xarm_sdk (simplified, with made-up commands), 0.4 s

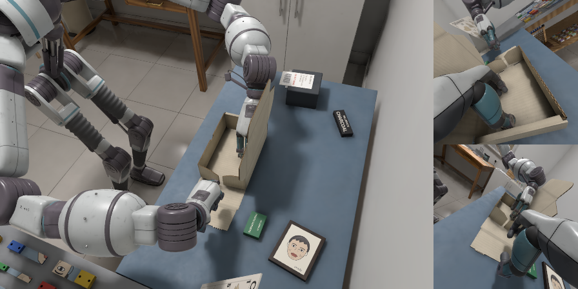R 720 -346 50, 5 15 -99, -1 99 14, 25, tips 24 26 133, 25 90 135, 9 54 93. L 726 -71 23, 0 0 -100, -19 98 0, 64, tips 21 -16 153, 30 -101 154, 6 -100 154. Base. Camera 973 -712 881, -31 55 -78, 91 40 -8
right.set_servo_cartesian([720.0, -346.4, 50.3, 171.7, 2.7, -179.7])
right.set_gripper_position(180)
right.move_thumb(23.9, 26.3, 133.3)
right.move_index(25.0, 89.8, 135.0)
right.move_middle(8.7, 54.0, 93.2)
left.set_servo_cartesian([726.3, -70.9, 22.9, -179.8, 0.2, -168.9])
left.set_gripper_position(457)
left.move_thumb(21.3, -16.0, 153.1)
left.move_index(29.8, -100.5, 154.4)
left.move_middle(6.1, -100.1, 154.3)
base.move(0.0, 0.0, 0.0)

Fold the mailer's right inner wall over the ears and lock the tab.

right.set_servo_cartesian([723.3, -354.4, 10.4, 172.0, 0.8, -179.0])
right.set_gripper_position(179)
right.move_thumb(24.0, 26.2, 133.2)
right.move_index(25.0, 89.9, 135.0)
right.move_middle(8.7, 53.8, 92.8)
left.set_servo_cartesian([726.2, -71.0, 18.1, -179.3, 0.1, -168.9])
left.set_gripper_position(466)
left.move_thumb(21.5, -15.6, 153.3)
left.move_index(29.8, -100.9, 154.4)
left.move_middle(6.1, -100.6, 154.3)
base.move(0.0, 0.1, 0.0)
